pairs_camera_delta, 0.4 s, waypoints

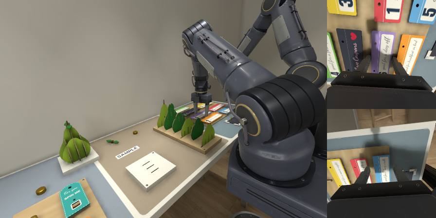R 437 -55 938, 8 94 33, 67 19 -72, 67. L 224 26 872, 8 94 32, 67 19 -72, 63. Base. Camera 343, -8 -94 -32

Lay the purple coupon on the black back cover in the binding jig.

R: position x=+0 y=+0 z=+1 | L: position x=-1 y=-1 z=+0 rotation rx=+0.1 ry=-0.6 rz=-0.3 grip=-15 | base forward=+0 left=+0 turn_left=+0.0
